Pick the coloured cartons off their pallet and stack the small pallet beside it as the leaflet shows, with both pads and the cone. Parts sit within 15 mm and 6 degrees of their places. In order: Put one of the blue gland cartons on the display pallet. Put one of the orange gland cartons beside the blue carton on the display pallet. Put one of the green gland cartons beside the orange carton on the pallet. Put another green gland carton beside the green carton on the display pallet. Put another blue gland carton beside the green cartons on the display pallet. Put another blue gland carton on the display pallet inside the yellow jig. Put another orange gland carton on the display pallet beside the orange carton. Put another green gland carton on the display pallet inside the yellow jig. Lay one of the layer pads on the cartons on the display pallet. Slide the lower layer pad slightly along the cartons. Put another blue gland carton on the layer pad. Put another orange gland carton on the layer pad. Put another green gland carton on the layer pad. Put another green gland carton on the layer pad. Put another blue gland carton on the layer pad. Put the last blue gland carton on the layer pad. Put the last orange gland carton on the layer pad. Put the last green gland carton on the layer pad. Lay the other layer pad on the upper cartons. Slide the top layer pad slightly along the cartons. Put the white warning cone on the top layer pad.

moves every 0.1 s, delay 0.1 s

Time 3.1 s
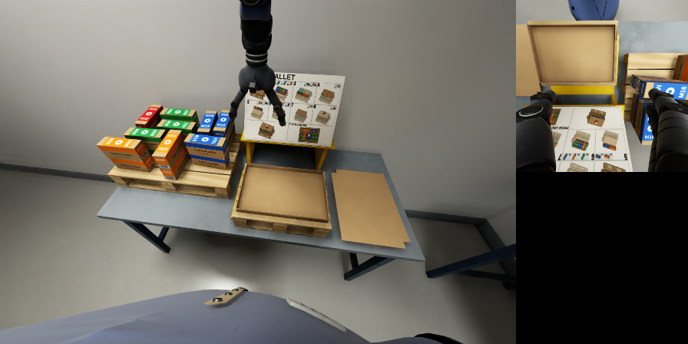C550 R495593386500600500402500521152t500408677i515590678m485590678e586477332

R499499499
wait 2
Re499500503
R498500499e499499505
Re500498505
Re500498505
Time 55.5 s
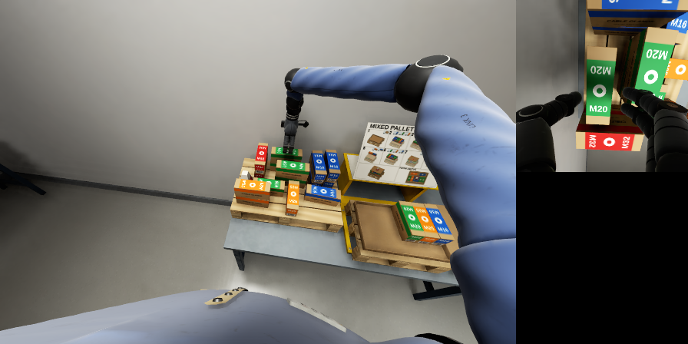C550 R537672437500600499486499401069t500454676i515545678m485545678e594549351

hold
hold
R500514502
R501528503
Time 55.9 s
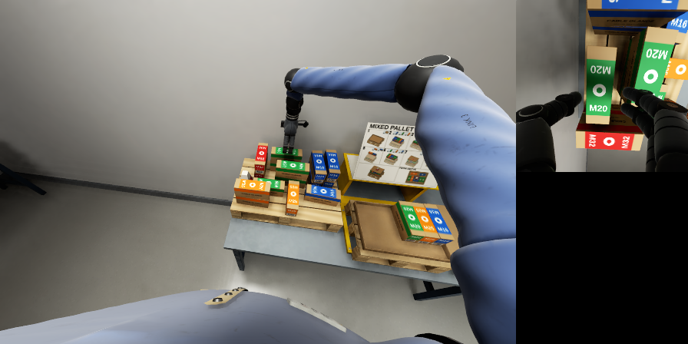C550 R537672437500600500486500401069t500454676i515545678m485545678e593551352

R500533501
R499525501501500500500
R499514499
hold
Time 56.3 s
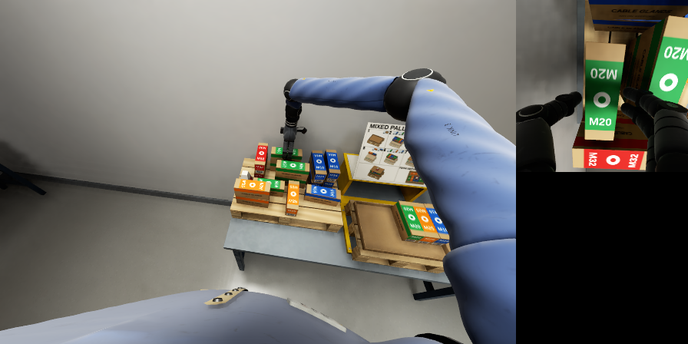C550 R538685438500600499486499401069t500454676i515545678m485545678e591558352

hold
R499498499
hold
Rt500505500i500495500m500495500
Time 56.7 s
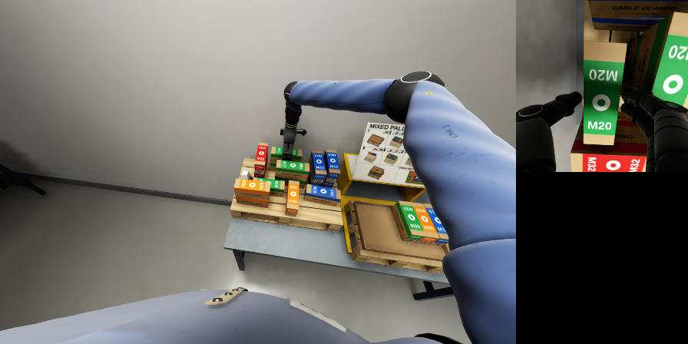C550 R538685438500600500486500401069t500454676i515545678m485545678e591558353

hold
Rt500505500i500495500m500495500
Rt500505500i500495500m500495500
Rt500505500i500495500m500495500
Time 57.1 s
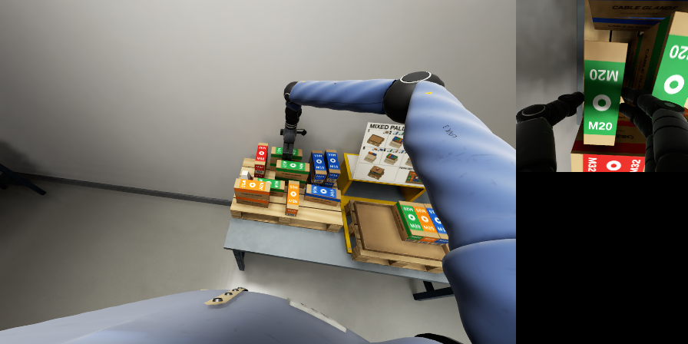C550 R538685438500600500486500401058t500459677i515540678m485540678e591558352

Rt500505500i500495500m500495500
R499499499t500501500i500499500m500499500
Rt500507499i500495499m500495499
Rt500514497i500490498m500490498
Rt500519495i500486497m500486497
R500490498i500486497e497495502
R501476497t500518495i500485497m500485497e501484501
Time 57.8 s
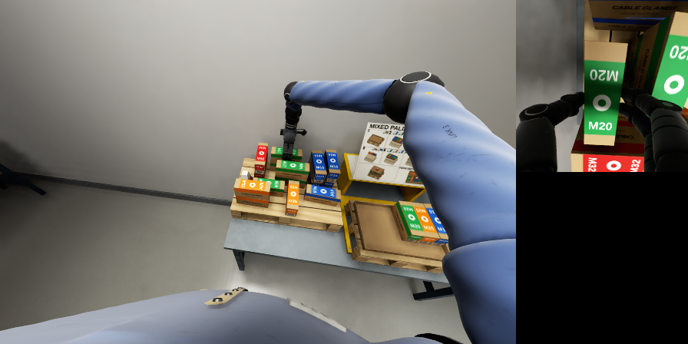C550 R538685438500600500486500401052t500462676i515537678m485537678e591557352

R505460495e510476498
R512451488
R521453482500505500500
R528463478500512500500e532469486
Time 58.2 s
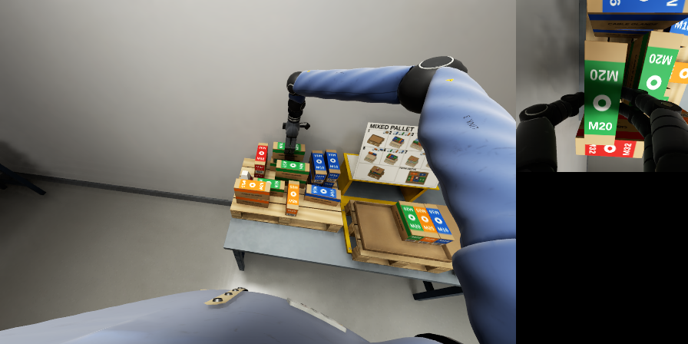C550 R542669435500600501486501401052t500463676i515537678m485537678e602545348

R535477473499517500500e534476484
R540485469499518500500
R543494466499518500500
R545498465499518500500
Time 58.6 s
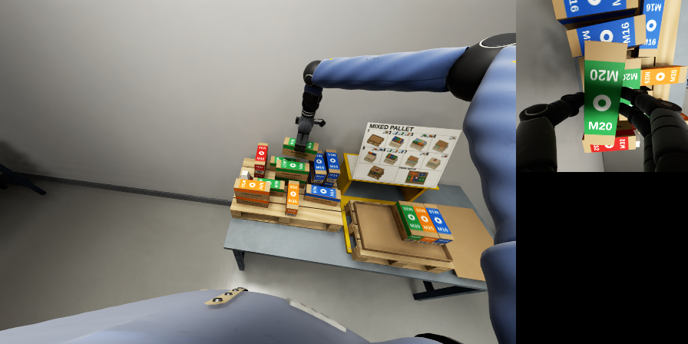C550 R557661424500600501463501407051t500463676i515537678m485537678e621538339

R545499465499517500500
R545499465499516500500e542500471
R545499465499517500500e538488470
R544498466499517500500e536488469
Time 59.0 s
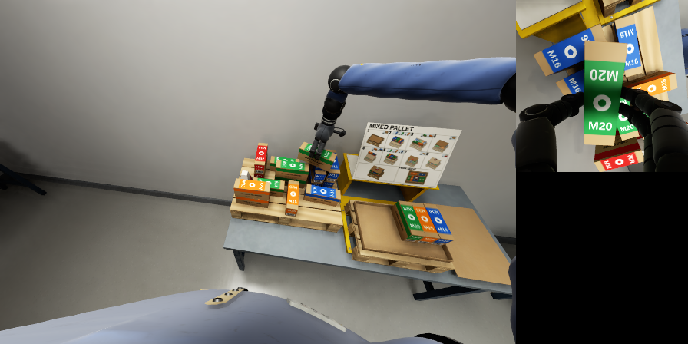C550 R576661409500600501441501419051t500463676i515537678m485537678e639536326

R544498466499517500500e537497467
R545499465499516500500e538504464
R546499465500516500500e537504462
R545499465500517500500e535505461
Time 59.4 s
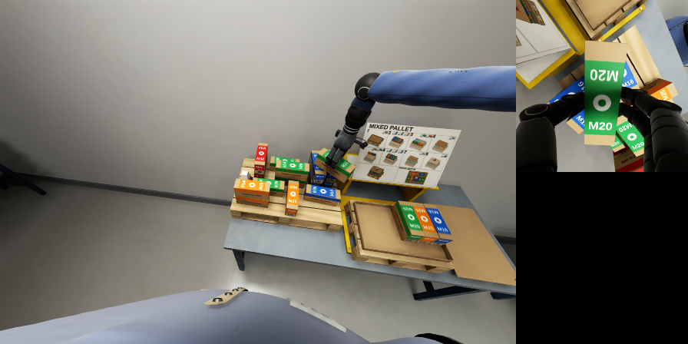C550 R596661395500600501423501437051t500463676i515537678m485537678e656536310

R545498465499517500500e532504461
R545498465499516500500
R544498466499516500500
R544499466500517500500
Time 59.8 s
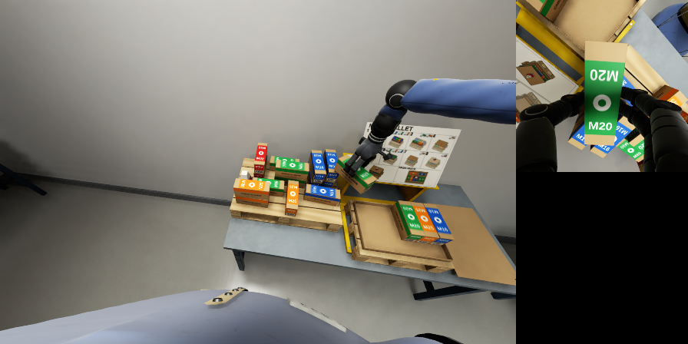C550 R615661381500600501410500457051t500463676i515537678m485537678e669537292

R544499466500517499500e525504457
R545499465499517499500e523505457
R545498465499516500500e521506456
R545499465500516500500e520508454
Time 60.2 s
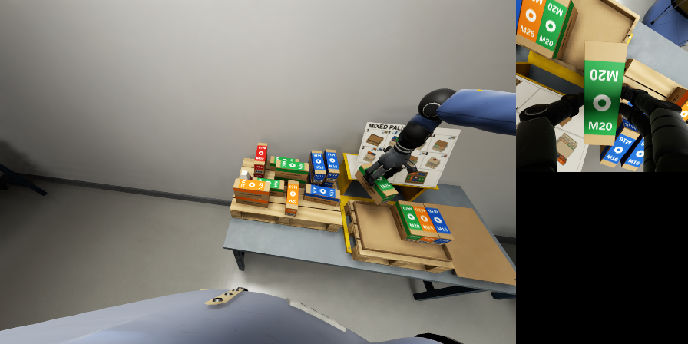C550 R634662366500600500402500481051t500463676i515537678m485537678e680540272

R544500466500517500500e518507454
R542504466500518500500e514509459
R538515470499516499500e511512467
R531527476500512499500e507514477
